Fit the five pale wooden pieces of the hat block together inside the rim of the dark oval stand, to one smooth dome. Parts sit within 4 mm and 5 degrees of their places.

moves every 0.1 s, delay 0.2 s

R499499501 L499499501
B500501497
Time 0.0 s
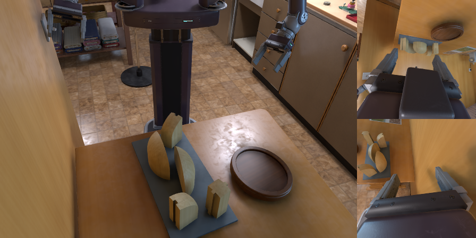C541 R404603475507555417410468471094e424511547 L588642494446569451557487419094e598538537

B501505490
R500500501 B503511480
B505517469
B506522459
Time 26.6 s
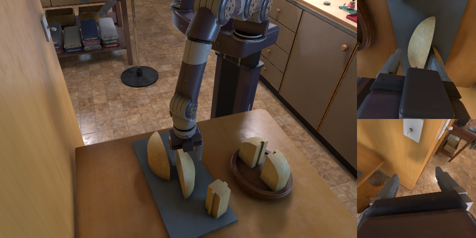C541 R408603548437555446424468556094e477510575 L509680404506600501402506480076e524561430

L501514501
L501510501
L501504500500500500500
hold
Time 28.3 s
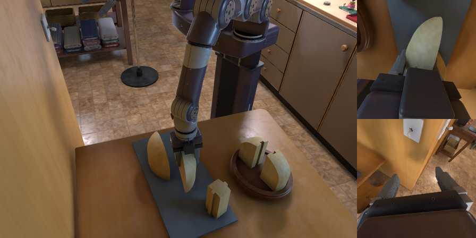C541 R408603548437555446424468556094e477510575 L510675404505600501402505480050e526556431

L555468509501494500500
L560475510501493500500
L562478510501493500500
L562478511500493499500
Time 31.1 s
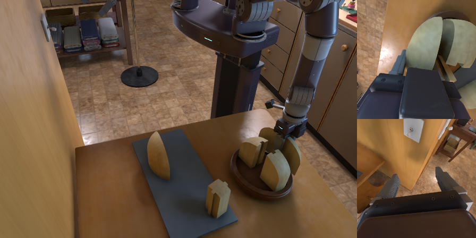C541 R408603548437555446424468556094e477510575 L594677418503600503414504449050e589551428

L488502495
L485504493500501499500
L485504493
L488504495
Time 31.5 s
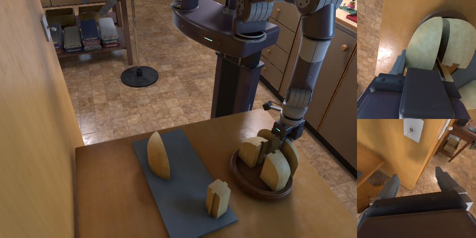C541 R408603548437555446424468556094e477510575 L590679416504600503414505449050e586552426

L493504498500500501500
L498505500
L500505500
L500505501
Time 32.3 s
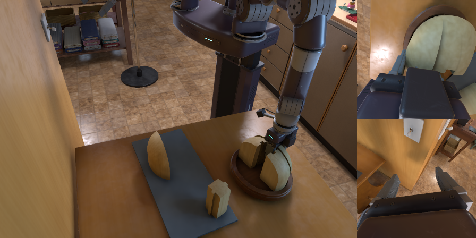C541 R408603548437555446424468556094e477510575 L587684414504600503414505449050e583557424

hold
hold
hold
L501499502500500500518
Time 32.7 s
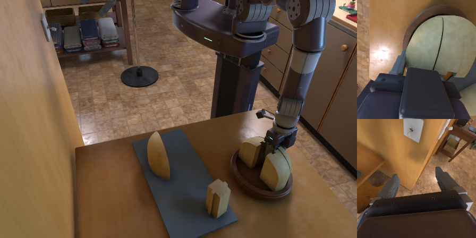C541 R408603548437555446424468556094e477510575 L587685414503600503414505449050e583558424

hold
hold
hold
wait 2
L499489500
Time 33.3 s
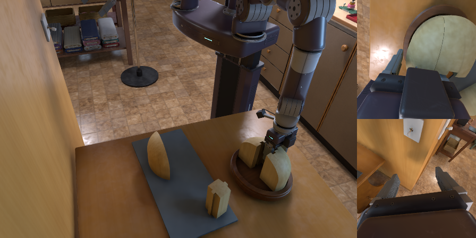C541 R408603548437555446424468556094e477510575 L587685414503600503414505449068e583558424

L499476500
L499461500
L498452501500500500508
L494448501
L486451502500501500500
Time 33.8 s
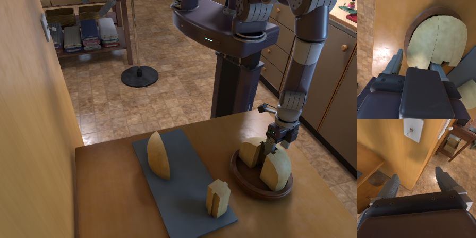C541 R408603548437555446424468556094e477511575 L587673414504600503414504449068e582545427

L468467503500502501500
L450485504500503502500
L440497504500503502500
L437501505500504502500
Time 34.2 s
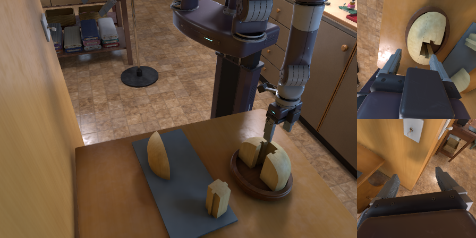C541 R408603549437555446424468556094e477510575 L578657414503600502413504451076e572532433

L437502505500504502500
L437502506500504503500
L437504506499503503500
L437505505499504503500
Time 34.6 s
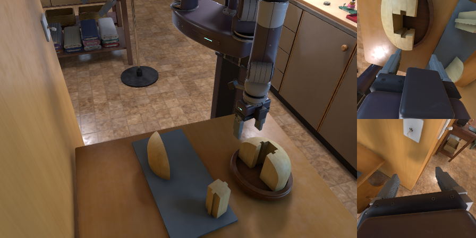C541 R408603548437555446424468556094e477510575 L552657415502600501411503455076e553532434

L437506505499504503500
L437506505499504503500
L437507505499504503500
L437509505500503503500
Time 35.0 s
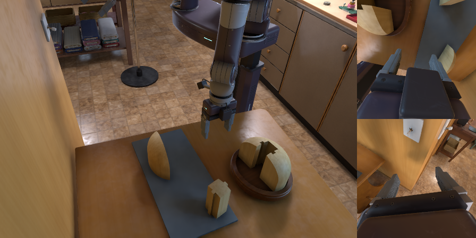C541 R408603548437555446424468556094e477510575 L527660417500600500408500460076e536536437

L438510506500503503500
L439510505499504503500
L443509504
L450507504499503502500
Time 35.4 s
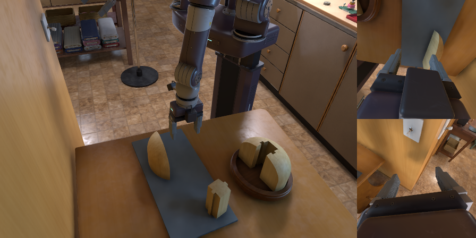C541 R408603548437555446424468556094e477510575 L501664419498600499407498464076e521544442

L465505503
L480503502
L492501501500501502500
L498499501
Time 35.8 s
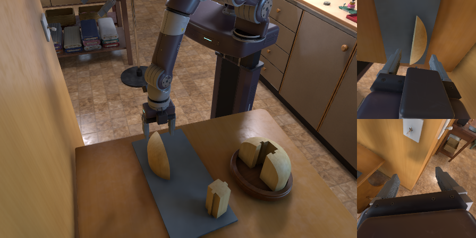C541 R408603548437555446424468556094e477510575 L483667420497600498405496468076e513550445

hold
hold
hold
hold
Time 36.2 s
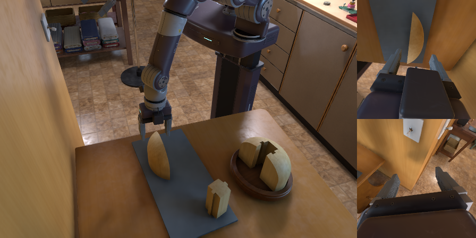C541 R408603548437555446424468556094e477510575 L482667421495600498405495468076e513550446

hold
L502500500
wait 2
L501499500
hold
L501505500
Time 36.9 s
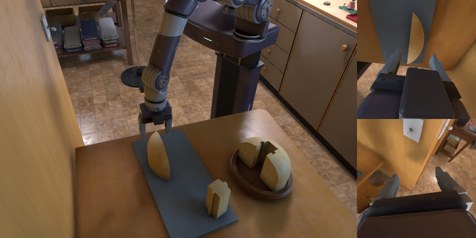C541 R408603548437555446424468556094e477510575 L482667421495600498405495468076e513550445

L501517500
L500530500
L499539499
L500539499
L501532500
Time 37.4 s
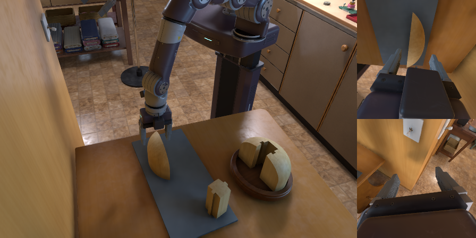C541 R408603549437555446424468556094e477510575 L482676420495600499405495468076e511560443

L500523500
L500516500
L500509500
hold
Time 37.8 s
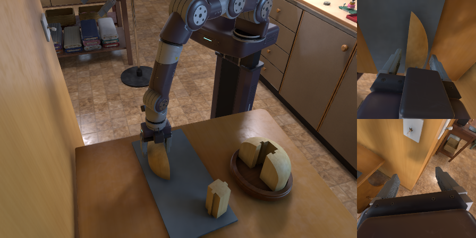C541 R408603548437555446424468556094e477510575 L482689420495600499405495469076e509570442

L501500501
L501500501500499500460
hold
L501499500
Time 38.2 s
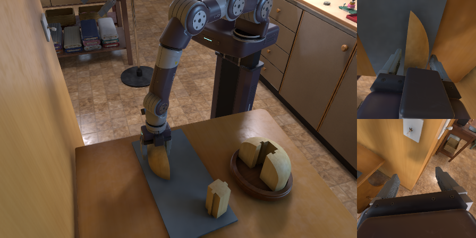C541 R408603548437555446424468556094e477510575 L482690420495600498405495468076e509571442

hold
hold
hold
L508490498
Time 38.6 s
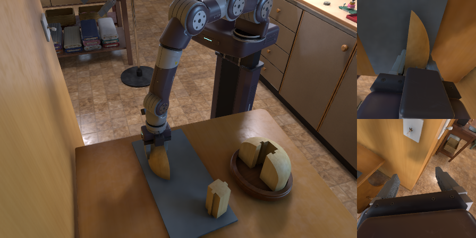C541 R408603548437555446424468556094e477510575 L482691420495600498405495468050e509571442

L518481495500499500500
L532471490500498500500
L546468487500496500500
L556472484500495500500
L562482482500495499500
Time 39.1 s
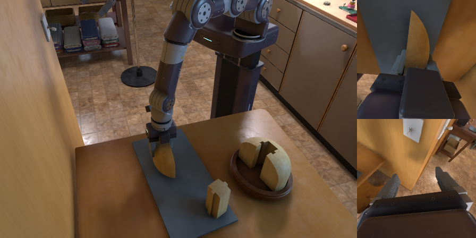C541 R408603548437555446424468556094e477510575 L491683417495600498406494466050e516559438

L564489481500494499500
L564492481500494499500
L565494482500494499500
L565494482500494499500
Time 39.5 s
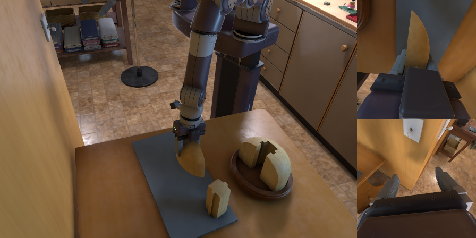C541 R408603548437555445424468556094e477510575 L515676410495600498409494459050e533552430

L563497483500495500500
L559500484500496500500
L553503485500497499500
L546505487500498499500
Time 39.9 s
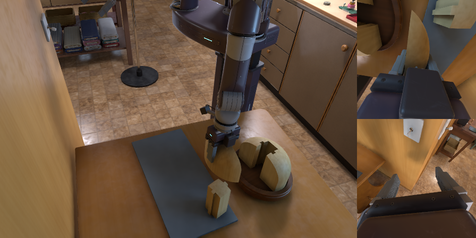C541 R408603548437555445424468556094e477510575 L541675402494600498412494452050e552551424

L533504491499498499500
L520502496
L509500499
hold
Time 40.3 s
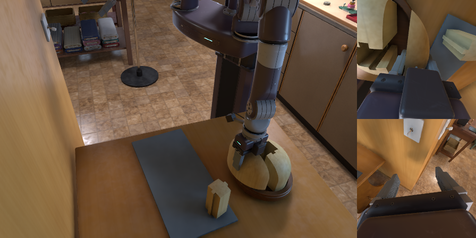C541 R408603548437555446424468556094e477510575 L557677397495600497414494449050e563554422

L501498501
hold
L502498501
L506500504
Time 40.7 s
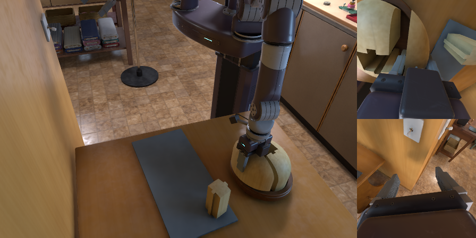C541 R408603548437555446424468556094e477510575 L558678397495600497414494449050e563554422

L510503507501500500500
L513504510501500501500
L514505510
L510504507
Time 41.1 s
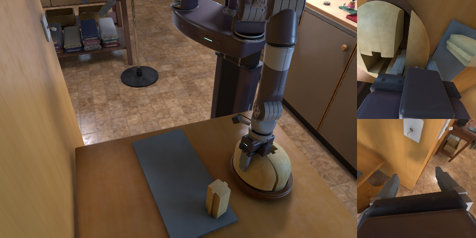C541 R408603548437555446424468556094e477510575 L562679399495600498414494449050e566555421

L505504504
L502504502
L501505502
L500505502
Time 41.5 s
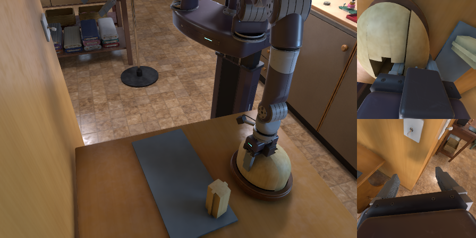C541 R408603548437555446424468556094e477510575 L565682400494600498414494449050e568557421

L500504501
L500503500500500500500
L499502500
hold
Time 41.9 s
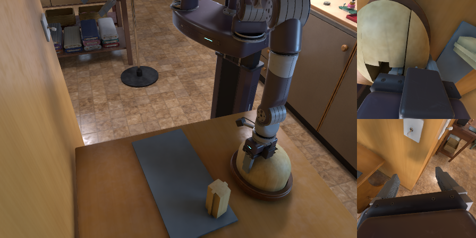C541 R408603548437555446424468556094e477510575 L565684400495600498414494449050e568560421

L500499500
L500499500
hold
L500500500500500500518
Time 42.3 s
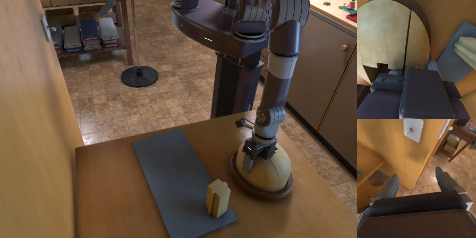C541 R408603548437555446424468556094e477510575 L564685400495600498414494449050e568560420

hold
hold
L500499501
hold
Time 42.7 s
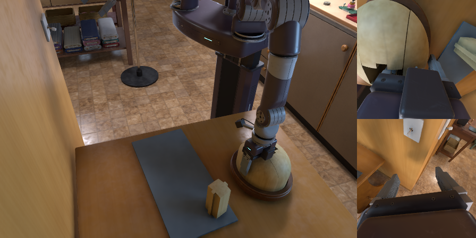C541 R408603548437555446424468556094e477510575 L564685400495600498414495449068e568560420

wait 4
L500499502
hold
hold
hold
